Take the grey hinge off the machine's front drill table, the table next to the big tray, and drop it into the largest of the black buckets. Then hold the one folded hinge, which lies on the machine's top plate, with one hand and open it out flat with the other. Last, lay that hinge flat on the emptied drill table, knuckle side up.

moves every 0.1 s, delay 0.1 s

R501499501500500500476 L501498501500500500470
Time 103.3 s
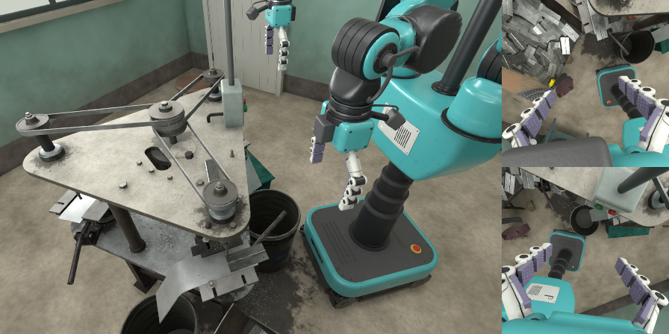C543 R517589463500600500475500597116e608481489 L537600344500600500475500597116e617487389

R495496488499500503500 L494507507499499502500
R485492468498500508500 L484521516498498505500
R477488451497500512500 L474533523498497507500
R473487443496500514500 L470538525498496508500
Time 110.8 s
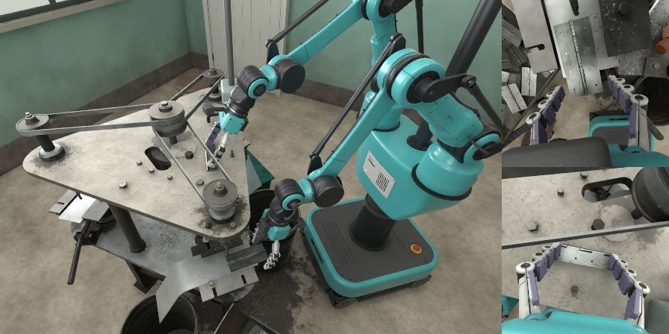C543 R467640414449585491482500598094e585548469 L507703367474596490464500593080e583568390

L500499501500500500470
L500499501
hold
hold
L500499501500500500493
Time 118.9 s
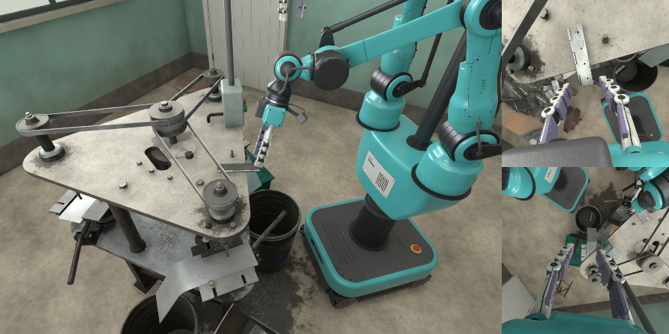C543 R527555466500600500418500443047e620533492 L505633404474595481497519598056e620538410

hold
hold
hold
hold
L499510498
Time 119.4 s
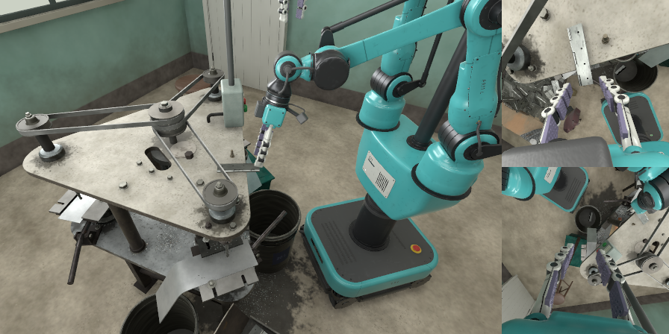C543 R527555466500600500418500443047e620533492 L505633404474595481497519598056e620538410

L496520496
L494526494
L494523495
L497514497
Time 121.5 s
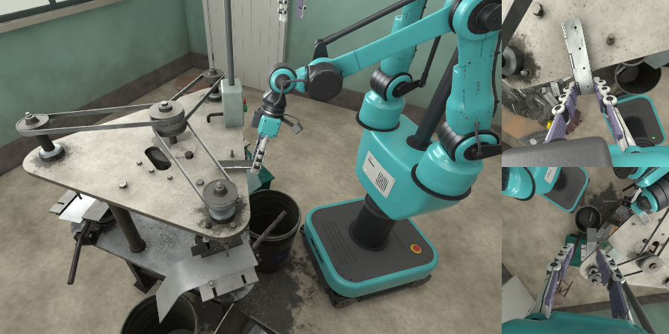C543 R527555466500600500418500443047e620533492 L502637402474595481498519598031e617539410

L502463502504504512500
L506469504505505516500
L510474508506506518500
R501498500 L513477509506507519500
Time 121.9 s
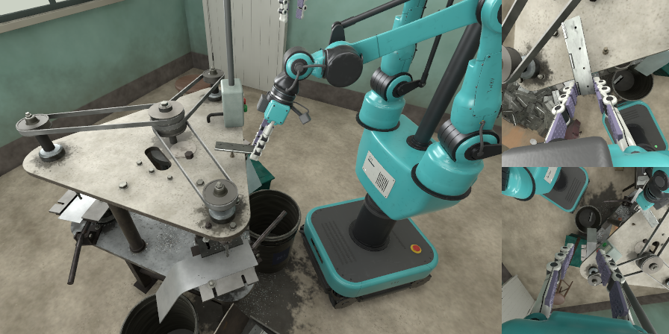C543 R527555466500600500418500443047e620533492 L503625404457589489501513599031e631535408

L514478510507507519500
L514479510507508520500
L515479511507508520500
L515480511507507519500
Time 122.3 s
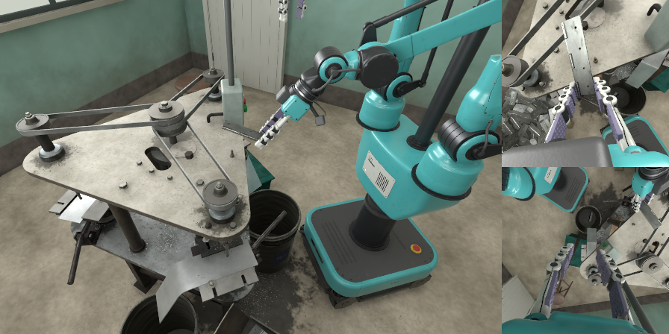C543 R527555466500600500418500443047e620533492 L508618407436577502509505599031e648533408

L516480511507507519500
L516480511507507519500
L516481511507507520500
L516482511507507520500
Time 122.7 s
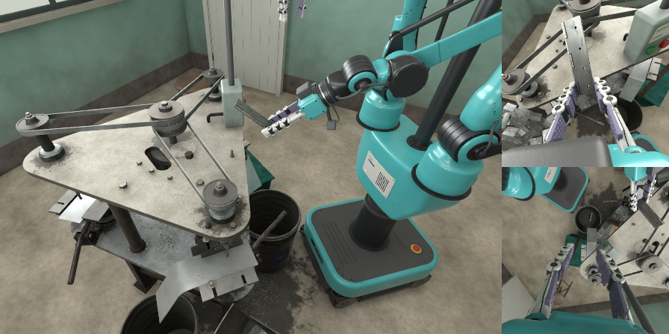C543 R527555466500600500418500443047e619533492 L513611412420559514517500598031e661533409

L516483510507507520500
L516483511507507519500
L516483511507507519500
R502499497 L516484511507508519500
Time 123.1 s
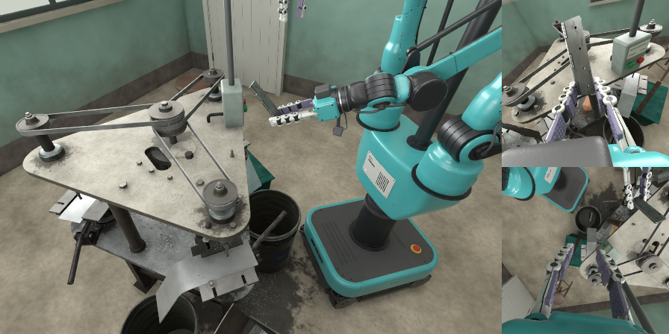C543 R527555466500600500418500443047e619533492 L519606416410536526527496596031e667534410

R505498479 L516484511506508519500
R507497458 L517484511507508520500
R509495443 L517484511507507520500
R510495439 L517483511507507520500
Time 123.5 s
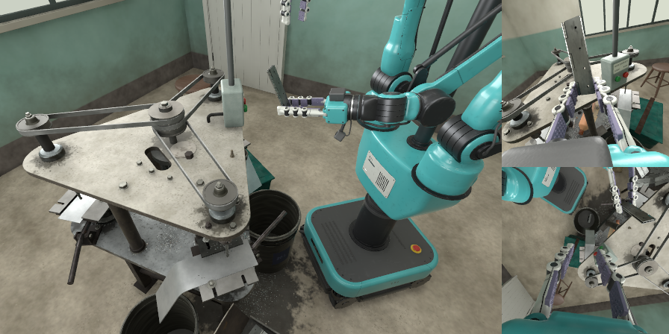C543 R529555457500600500418500443047e618533491 L524601419408515535535496593031e666534411

R511497440 L517483512507508519500
R511499442 L517483511507508519500
R510502446 L518483511507508520500
R508504453 L517484511506507519500
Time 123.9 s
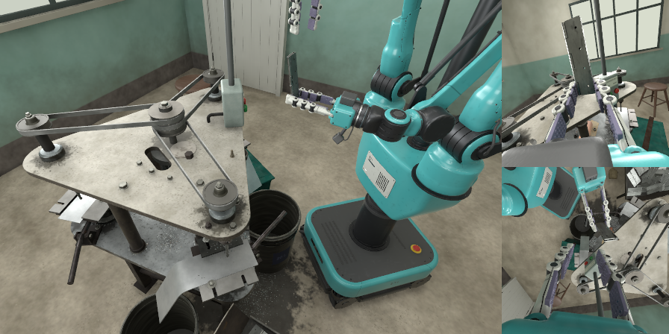C543 R532555432500600501418500443047e611535483 L531595423412486545545498589031e651533408

R505503471 L512488508504505513500
R503501488
hold
hold
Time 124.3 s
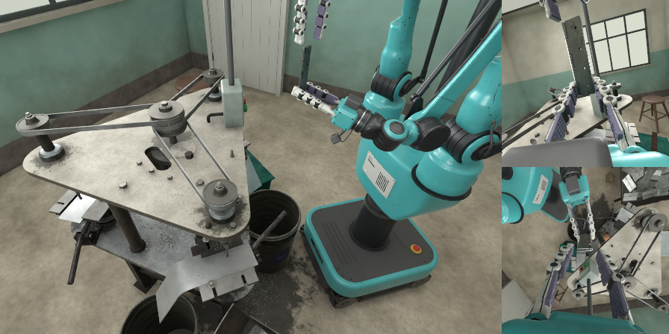C543 R533556425500600501418500443047e610536480 L534593425416474548549500587031e643533406

hold
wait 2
L501498502
hold
R501498502
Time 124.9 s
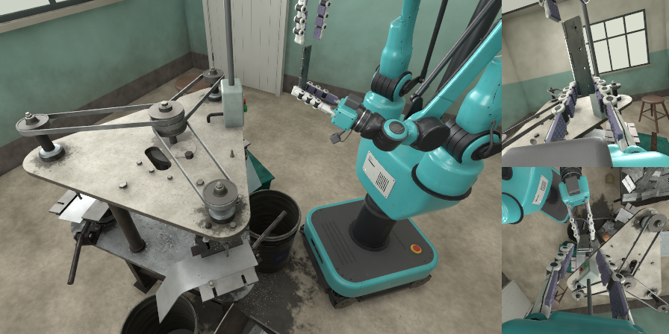C543 R533556425500600500418500443047e610536480 L534593425416475548549500587031e643533406

hold
hold
hold
R502506500500500500497
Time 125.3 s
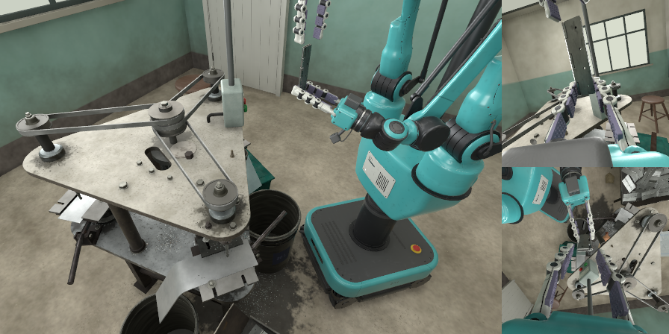C543 R533556425500600500418500443047e610536481 L534593425416475548549500587031e643533406

R502514500
R502520501
R501519501
R501512501
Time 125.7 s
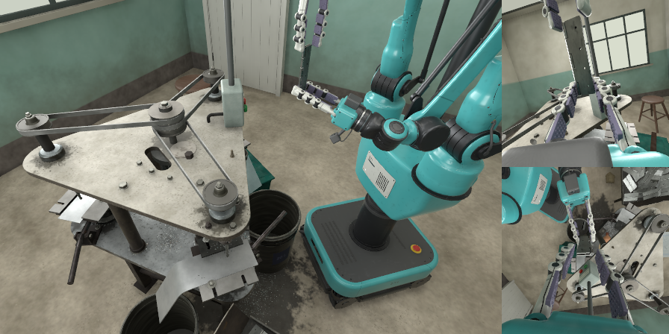C543 R534562425500600500418500443044e613535483 L534593425416475548549500587031e643533406

R501505501
hold
R501499501500500500486
hold
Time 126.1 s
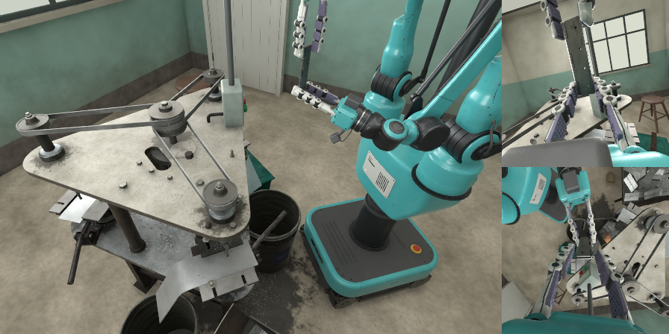C543 R534564425500600500418500443033e614534484 L534593425416475548549500587031e643533406

hold
R501498500
R501498500500501500496
R502498499500508500500
R502498499500515500500
R502498498499521500500 L501499501500500501500
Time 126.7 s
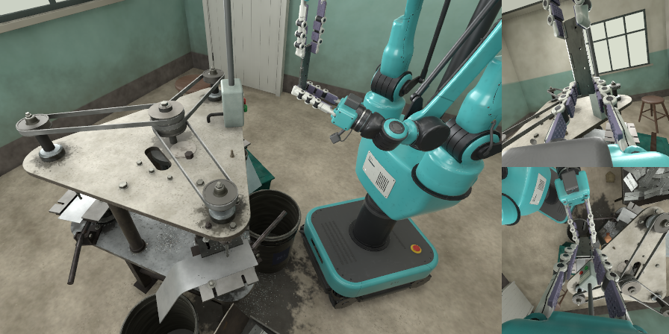C543 R534564425500600500415500448032e614535483 L534593425416474548549500587031e643533406

R502498498499522500500
R502498497500523500500
R502498497500522500500
R502498497500522500500
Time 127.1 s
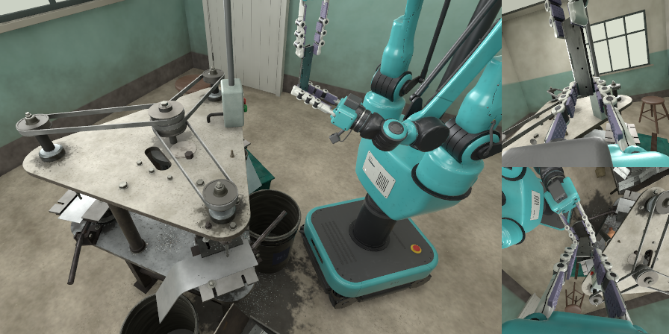C543 R534564424500600500404500474033e614535483 L533593425416474547549500587031e642533406

R501498498500522500500
R501498498500522500500
R500498498500522500500
R500498497500522500500
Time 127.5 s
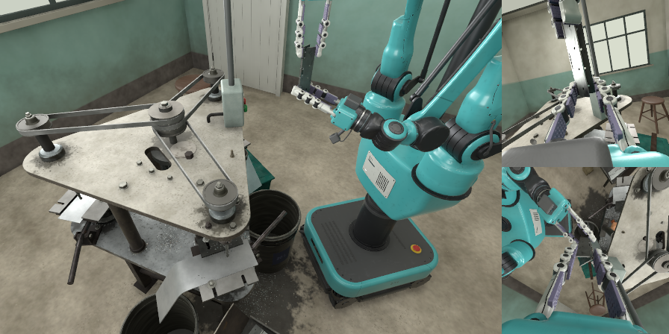C543 R534564423500600500400500498033e613535483 L533593425416474548549500587031e642533406

R500498497500522500500
R500498497500522501500
R500498498500522501500 L502498501
R499498498500522501500
